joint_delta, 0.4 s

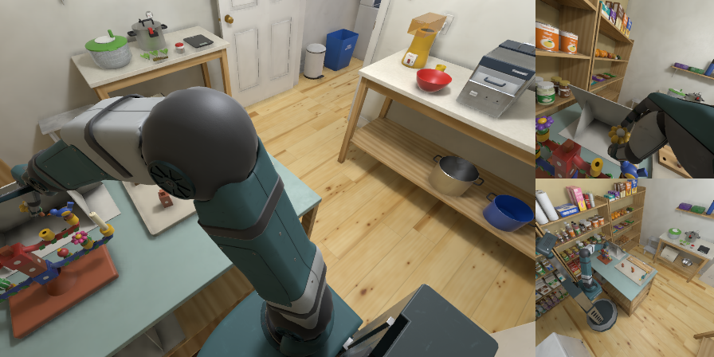R joints -28 15 108 3 34, 594 321 320, 17 47 -87, 98 2 20, 23, tips 15 20 125, 15 71 126, 6 45 64. Torso joints 687. Base. Head -40 49. Camera -1 123 776, 50 -43 -75, -64 -76 0

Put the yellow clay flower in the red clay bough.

R483509518479503485t501508499i501493499m500500500 B500500500
